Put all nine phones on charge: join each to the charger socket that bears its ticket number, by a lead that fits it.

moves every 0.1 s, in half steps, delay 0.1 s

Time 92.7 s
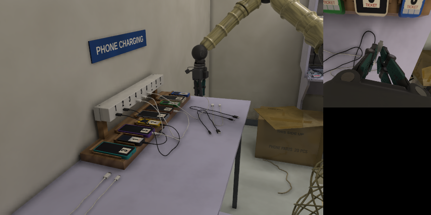C521 R547615602500600501552499586012e640487626

R455534503498468501500e462542505
R469526507e473526502
R485510505e488510502
Re498502501
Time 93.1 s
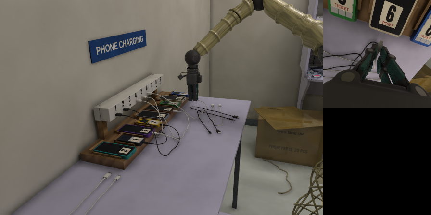C521 R539621603501600500539500592012e634494627

hold
hold
hold
R492504502
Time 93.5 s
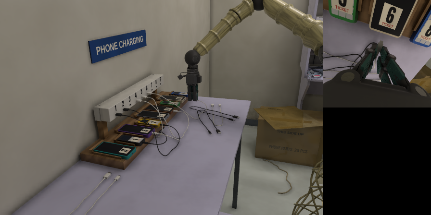C521 R539621603500600500539500592012e634494627

R485508506
R483506507
R489502505
R490500503501500502500
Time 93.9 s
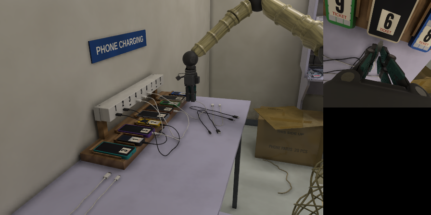C521 R536622604500600500539500592012e632495627

R490498501
R488498503
R488498503
R487498504
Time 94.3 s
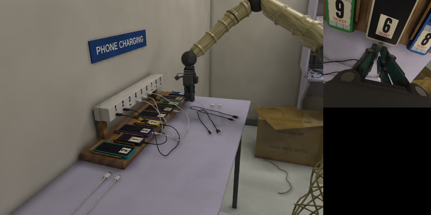C521 R534622605500600500539500592011e630496626

R485498506e494506500
Re496506501
hold
hold
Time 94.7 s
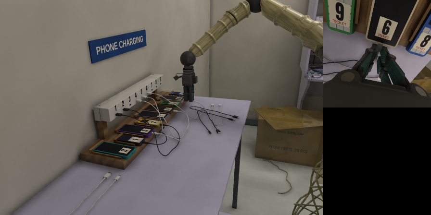C521 R534622605501600499539500592011e630496626

hold
R494500502
R498500501503500503512
hold
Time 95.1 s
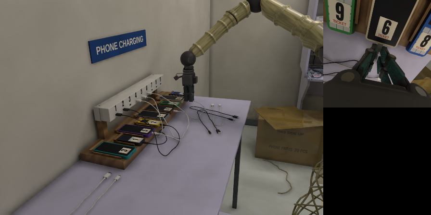C521 R534622605500600500539500592015e630496626

hold
R503498497
R503492497
R501472498
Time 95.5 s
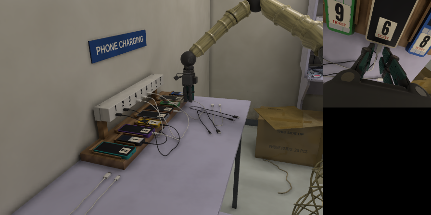C521 R534622605500600501539499592024e630496626

R505448494500496500524e527486507
R518428484500476500500
R534424473500452500500
R545446463499436498500e555496523
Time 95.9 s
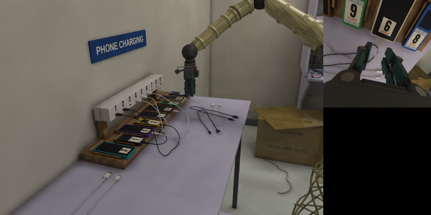C521 R537609602499600501522500598048e639491628

R554478457499428498500e548512527
R554502457499424498500e540520528
R550510458499422498500e531526526
R546512459500422500500e526528524
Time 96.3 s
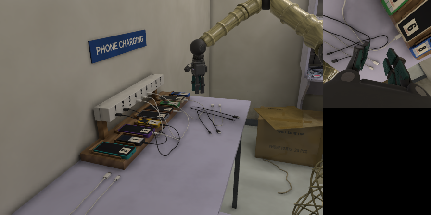C521 R548607593500600500466500594048e648495634

R545512462500424500500e525526522
R545510463499426498500e523526520
R544510464499424498500e520526519
R544512464500424500500e520524517
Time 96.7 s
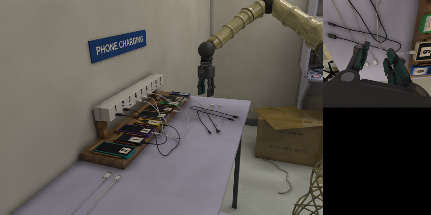C521 R558609586500600501421500561048e653500638

R544512464500424500500e519524515
R544510464500424500500e517522514
R544510464499424498500e514522512
R545512462499426498500e512520511
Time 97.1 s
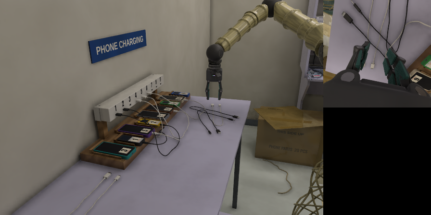C521 R567612578500600501400500507048e657505641

R546514459500426500500e511516509
R550514458498424501500e507500502
R554520457500424500500e502494499
R555530454499430498500e494506502
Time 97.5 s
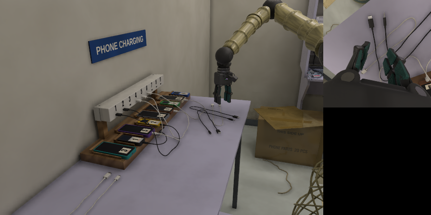C521 R578616569499600501412500452048e658506642

R554538457499438498500e491518505
R539536470500460500500e488518503
R523528481500484500500
R509514489
